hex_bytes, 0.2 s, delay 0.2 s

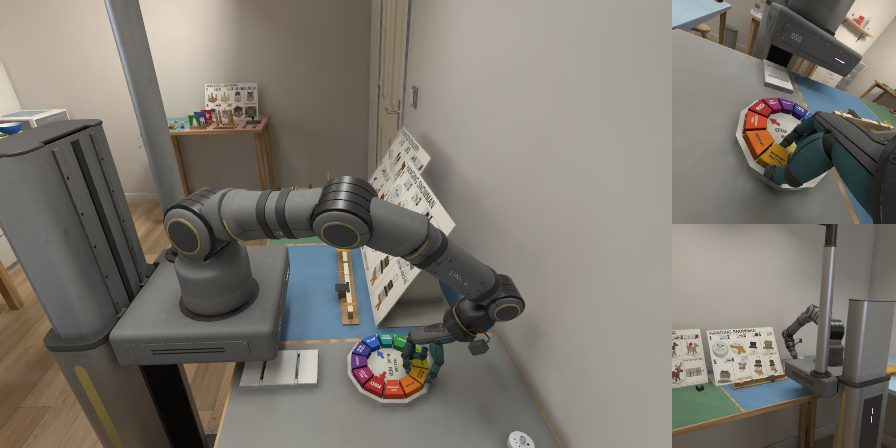R 146 581 477, -15 95 -27, -86 1 52, 16, tips 13 19 104, 13 57 105, 5 38 53. Base. Camera 1386, -1 47 88, 100 2 0

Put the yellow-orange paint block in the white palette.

800800800800800800C748007BF80D7FF84180D800800800800800800
